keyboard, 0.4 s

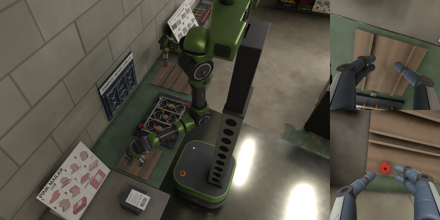R -40 1342 1692, -1 100 -6, -15 -6 -99, 42, tips 0 -30 145, 12 29 147, -12 29 146. L -224 1341 729, 0 100 0, -97 0 25, 41, tips 0 30 145, 12 -29 147, -12 -29 147. Base. Camera 2211, -3 76 65, 100 4 0

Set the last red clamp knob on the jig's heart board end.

R> a3 f13 s2
